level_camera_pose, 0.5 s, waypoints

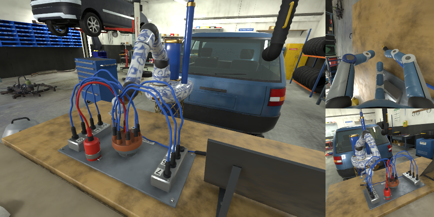R -264 354 775, -50 67 55, 37 74 -56, 27, tips 0 -22 146, 19 11 147, -19 11 147. Base. Camera 432, 1 39 92, 100 -3 0
R434589444450567555537574444027t500500500i500500500m500500500 B500500500

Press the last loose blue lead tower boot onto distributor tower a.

R431596447449562559540578452027t500501500
